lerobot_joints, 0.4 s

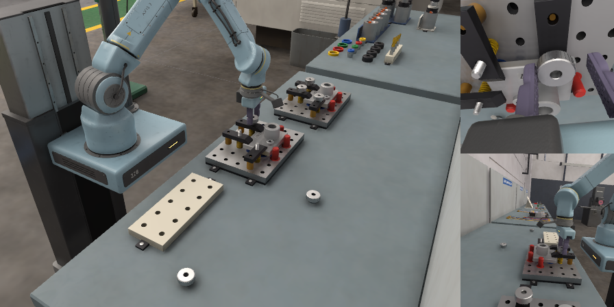R joints -79 43 -56 122 40 52 147, 394 261 91, 1 1 -100, -11 99 1, 48. Torso joints 503. Base. Camera 871 -672 667, -42 72 -56, 86 51 0
{"j1.pos": -79.1, "j2.pos": 43.2, "j3.pos": -56.4, "j4.pos": 121.8, "j5.pos": 40.4, "j6.pos": 52.3, "j7.pos": 147.1, "grip.pos": 67, "t1.pos": 503.1, "forward.pos": 0.0, "left.pos": 0.0, "turn_left.pos": 0.0}

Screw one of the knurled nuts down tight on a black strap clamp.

{"j1.pos": -75.5, "j2.pos": 41.3, "j3.pos": -52.4, "j4.pos": 121.0, "j5.pos": 37.8, "j6.pos": 49.9, "j7.pos": 136.4, "grip.pos": 67, "t1.pos": 503.1, "forward.pos": 0.0, "left.pos": 0.0, "turn_left.pos": 0.0}
